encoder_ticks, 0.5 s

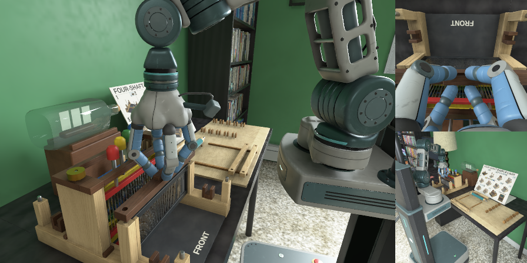R joints -84 62 17 103 3 60 -16, 430 302 168, 1 -2 -100, 80 59 0, 25, tips 0 -23 157, 22 0 157, 0 21 157, -21 0 157. Torso joints 509. Base. Camera 268 679 388, 23 -92 -33, -97 -25 2
1088,2750,2242,3217,2082,2730,1862,25,0,-23,157,22,0,157,0,21,157,-21,0,157,509,0,0,2048

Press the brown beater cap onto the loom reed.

1088,2751,2255,3231,2080,2703,1863,10,0,11,134,-25,0,117,0,-26,116,26,0,117,509,0,0,2048
